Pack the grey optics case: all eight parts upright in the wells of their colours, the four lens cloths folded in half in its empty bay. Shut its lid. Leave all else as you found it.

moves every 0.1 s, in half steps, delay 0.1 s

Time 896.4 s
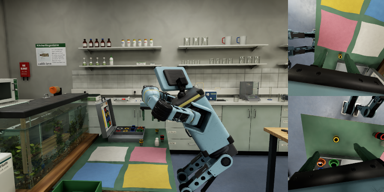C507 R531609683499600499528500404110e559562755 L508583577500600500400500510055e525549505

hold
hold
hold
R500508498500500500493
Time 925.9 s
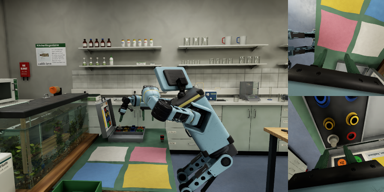C507 R444615704473596500502500400046e531568731 L508583577500600500400500510055e525550505

R570496444500472498500
R569500442500472500500
R569502442500470500500
R571502440500470498500e522496522
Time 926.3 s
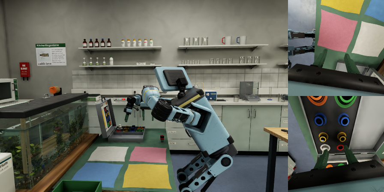C507 R459614691474596495523501403049e537569738 L508583577500600500400500510055e525550505

R571502440498472498500
R571500440498472500500
R571504442500470498503
R571500442500470498500
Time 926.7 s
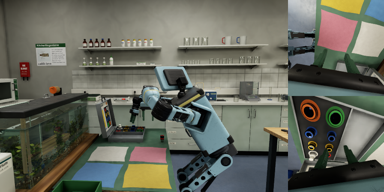C507 R475614678476596489544500410052e540569742 L508583577500600500400500510055e525549505

R569502442500472500500e502494502
R571502442500472500500
R571500442500472498500
R569498442500470498500
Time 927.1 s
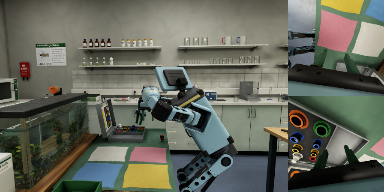C507 R490615666479597484562501422052e540568742 L508583577500600500400500510055e525550505

R569500442500470500500
R571502442500472500503
R571502442500472498500
R571500442500470498500e478492476
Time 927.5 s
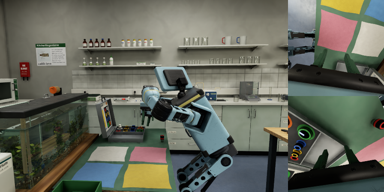C507 R506615653483597480578501437052e536568738 L508583577500600500400500510055e525550505

R572500444500470500500e475492470
R570500444500472500504e473492468
R571502442500472498500
R571502442500472498500
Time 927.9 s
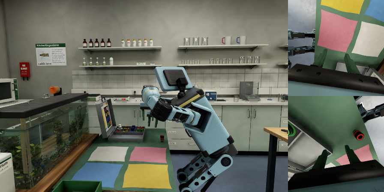C507 R522615640488597477590501456056e530566730 L508582577500600500400500510055e525549505

R570506444500472500500
R568510448498472500500
R553528459498478498500
R534542473500486498500
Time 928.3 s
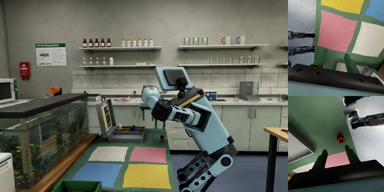C507 R536618629493597475597500474056e524568719 L508583577500600500400500510055e525549505

R515538487
R506526496
R502514500
hold
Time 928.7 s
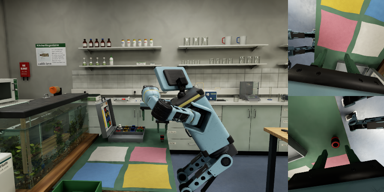C507 R538624628494597475597500477056e522572717 L508583577500600500400500510055e525549505

hold
R498510500e500498502
R498520500500500500496
R500532500
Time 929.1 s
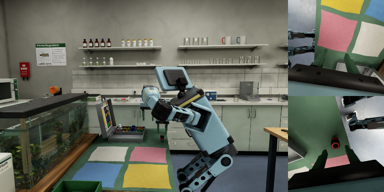C507 R538626628494597475597500477056e522573717 L508583577500600500400500510055e525550505

R500540500500500500493
R500540500
R500532502
R500524500
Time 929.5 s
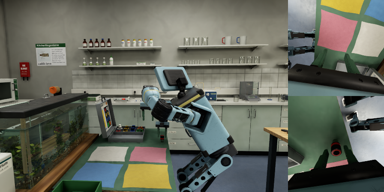C507 R538634628494597475597500477049e523579717 L508583577500600500400500510055e525549505

R500514500
R502506500
hold
R500500500
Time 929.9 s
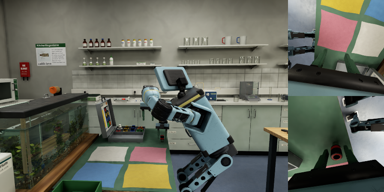C507 R538636628494597475597500477049e523580717 L508583577500600500400500510055e525549505

R500500500500500500467
hold
hold
hold
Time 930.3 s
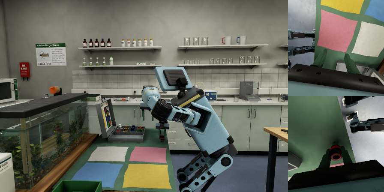C507 R538636628494597475597500477031e523580717 L508583577500600500400500510055e525549505

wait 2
R500492500
R500480500
R500460500
R500444502
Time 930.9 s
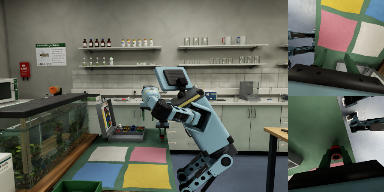C507 R538632628494597475597500477031e522577717 L508583577500600500400500510055e525550505

R494432504500502500500
R485428507500506500500e505448512
R465442519500512500500e514456525
R446462531500520500500
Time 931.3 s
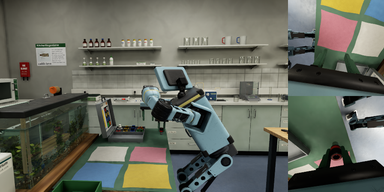C507 R534617630493597475596500472031e524567720 L508583577500600500400500510055e525549505

R433482540500526500500
R429494542500528500500
R427500540500528500500
R427500540500530502500
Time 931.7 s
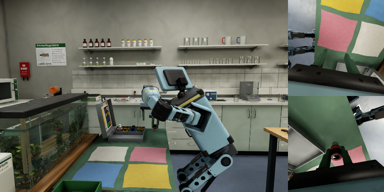C507 R519615639488597477588500453031e529567729 L508583577500600500400500510055e525549505

R427500542500530502500
R429500542500528500500e516498521
R429500542500528500500e513494517
R427498542500528500500
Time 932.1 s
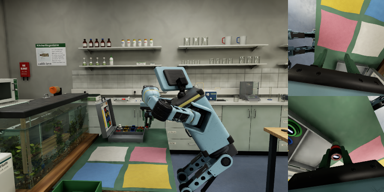C507 R503615648483597480576500435031e533567733 L508583577500600500400500510055e525550505

R427498542500528500500
R429498542500528502500
R429498542500530502500
R429498542500528500500
